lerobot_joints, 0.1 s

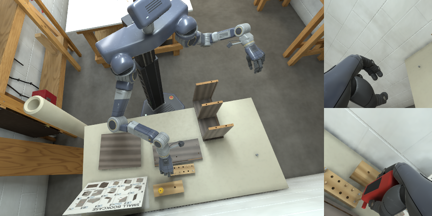R joints 49 57 -73 85 24 -78 53, 593 -300 968, 1 -1 -100, 90 -44 2, 35, tips 15 23 124, 20 73 125, 4 74 125, -12 62 120, -27 68 109. L joints 93 52 -49 107 79 -69 -29, 460 430 1163, 51 0 -86, -82 28 -49, 35, tips 15 -22 124, 24 -71 125, 7 -72 125, -10 -40 66, -21 -39 60. Torso joints 651. Base. Camera 680 -313 2031, -37 17 -91, 58 81 -8
{"right_j1.pos": 49.2, "right_j2.pos": 56.7, "right_j3.pos": -72.7, "right_j4.pos": 85.2, "right_j5.pos": 24.4, "right_j6.pos": -78.3, "right_j7.pos": 53.4, "right_grip.pos": 37, "right_thumb_x.pos": 15.2, "right_thumb_y.pos": 23.3, "right_thumb_z.pos": 123.7, "right_index_x.pos": 20.4, "right_index_y.pos": 73.2, "right_index_z.pos": 125.4, "right_middle_x.pos": 4.3, "right_middle_y.pos": 73.7, "right_middle_z.pos": 125.5, "right_ring_x.pos": -12.2, "right_ring_y.pos": 62.0, "right_ring_z.pos": 120.1, "right_little_x.pos": -27.5, "right_little_y.pos": 68.4, "right_little_z.pos": 109.2, "left_j1.pos": 93.4, "left_j2.pos": 51.9, "left_j3.pos": -49.2, "left_j4.pos": 107.5, "left_j5.pos": 79.2, "left_j6.pos": -69.4, "left_j7.pos": -28.8, "left_grip.pos": 36, "left_thumb_x.pos": 15.2, "left_thumb_y.pos": -21.7, "left_thumb_z.pos": 124.5, "left_index_x.pos": 23.6, "left_index_y.pos": -71.4, "left_index_z.pos": 125.2, "left_middle_x.pos": 6.5, "left_middle_y.pos": -71.8, "left_middle_z.pos": 125.5, "left_ring_x.pos": -9.6, "left_ring_y.pos": -39.9, "left_ring_z.pos": 65.7, "left_little_x.pos": -20.9, "left_little_y.pos": -39.3, "left_little_z.pos": 59.7, "t1.pos": 651.3, "forward.pos": 0.0, "left.pos": 0.0, "turn_left.pos": 0.0}

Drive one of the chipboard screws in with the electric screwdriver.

{"right_j1.pos": 49.1, "right_j2.pos": 58.7, "right_j3.pos": -72.0, "right_j4.pos": 86.3, "right_j5.pos": 26.2, "right_j6.pos": -80.3, "right_j7.pos": 53.5, "right_grip.pos": 21, "right_thumb_x.pos": 21.2, "right_thumb_y.pos": 72.3, "right_thumb_z.pos": 97.8, "right_index_x.pos": 20.4, "right_index_y.pos": 40.9, "right_index_z.pos": 113.2, "right_middle_x.pos": 4.7, "right_middle_y.pos": 54.2, "right_middle_z.pos": 119.0, "right_ring_x.pos": -11.3, "right_ring_y.pos": 62.2, "right_ring_z.pos": 120.2, "right_little_x.pos": -27.4, "right_little_y.pos": 68.7, "right_little_z.pos": 109.2, "left_j1.pos": 93.5, "left_j2.pos": 52.0, "left_j3.pos": -49.1, "left_j4.pos": 107.5, "left_j5.pos": 79.3, "left_j6.pos": -69.5, "left_j7.pos": -28.8, "left_grip.pos": 37, "left_thumb_x.pos": 15.3, "left_thumb_y.pos": -21.8, "left_thumb_z.pos": 124.5, "left_index_x.pos": 23.9, "left_index_y.pos": -72.2, "left_index_z.pos": 124.9, "left_middle_x.pos": 6.6, "left_middle_y.pos": -71.8, "left_middle_z.pos": 125.5, "left_ring_x.pos": -9.7, "left_ring_y.pos": -39.9, "left_ring_z.pos": 65.9, "left_little_x.pos": -21.0, "left_little_y.pos": -39.3, "left_little_z.pos": 59.4, "t1.pos": 650.6, "forward.pos": 0.1, "left.pos": 0.1, "turn_left.pos": 0.0}
